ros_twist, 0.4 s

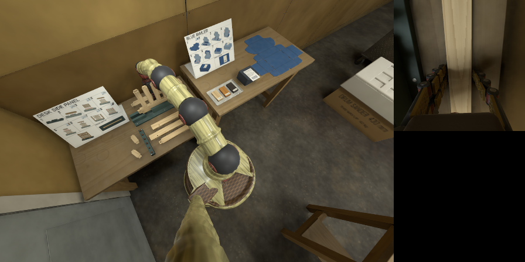R 834 -30 23, 0 0 -100, 99 -13 0, 55. Base. Camera 27 154 955, 30 -25 -92, -63 -77 0

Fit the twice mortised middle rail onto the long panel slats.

twist: {linear: {x: 0.000, y: 0.000, z: -0.002}, angular: {x: 0.00, y: 0.00, z: 0.00}}
gripper: {position: 0.036}
cmd_vel: {linear: {x: 0.000, y: 0.000}, angular: {z: 0.000}}
